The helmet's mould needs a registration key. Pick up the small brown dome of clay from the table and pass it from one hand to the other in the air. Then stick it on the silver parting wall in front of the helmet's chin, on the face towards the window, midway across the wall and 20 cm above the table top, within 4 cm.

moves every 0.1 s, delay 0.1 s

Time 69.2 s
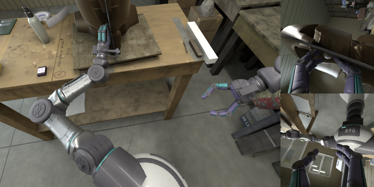C558 R542583293423562486542533415033t500477596i508522597m492522596e568566245 L467583371515455588516589543025t500519595i508481597m492485596e417618303

Lt500507501i500499500m500495501
L498501497t500512500i500495500m500493500
L495503492t500515500i500494500m500492500
L490506487t500510500i500495500
L486508482t500499500
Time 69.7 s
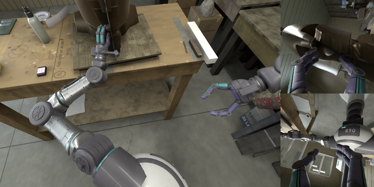C558 R542583293423562486542533415033t500477596i508522597m492522596e568566245 L465584368515455588516589543045t500532596i508476597m492476597e415622300

L483509477t500494500
L480510474
L482510477
L487507483
L493503490t500499500
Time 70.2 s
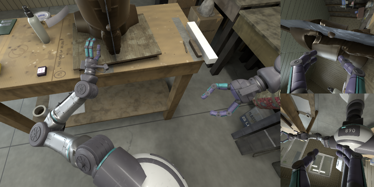C558 R542583293423562486542533415033t500477596i508522597m492522596e568566245 L456589357515455588516589543040t500527596i508475597m492475597e412634286

hold
hold
L500500500
hold
L500500500
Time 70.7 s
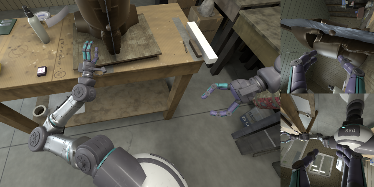C558 R542583293423562486542533415033t500477596i508522597m492522596e568566245 L455589356515455588516589543040t500526596i508475597m492475597e412634285

hold
hold
hold
hold
hold
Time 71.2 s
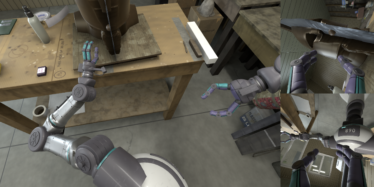C558 R542583293423562486542533415033t500477596i508522597m492522596e568566245 L455590356515455588516589543040t500526596i508475597m492475597e412634285

done
